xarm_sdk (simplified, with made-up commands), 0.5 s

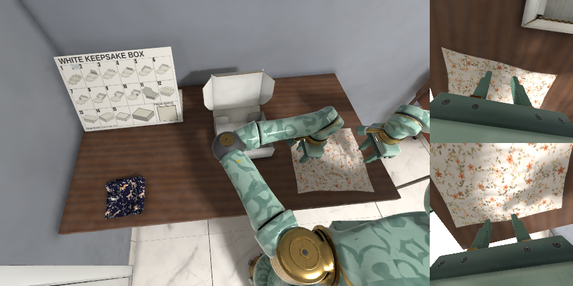R 476 -131 48, -1 -1 -100, 100 1 -1, 42. L 480 100 42, 0 0 -100, 100 1 0, 40. Base. Camera 121 408 764, 50 2 -87, -1 -100 -2
right.set_servo_cartesian([475.8, -130.7, 48.3, -179.7, 0.5, 90.7])
right.set_gripper_position(323)
left.set_servo_cartesian([480.4, 99.8, 42.5, 179.9, -0.1, 90.5])
left.set_gripper_position(313)
base.move(0.0, 0.0, 0.0)

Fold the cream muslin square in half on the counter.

right.set_servo_cartesian([482.4, -121.9, 19.0, -179.9, 0.3, 90.7])
left.set_servo_cartesian([480.7, 96.7, 18.7, 179.8, 0.0, 90.5])
base.move(-0.2, -0.2, 0.0)
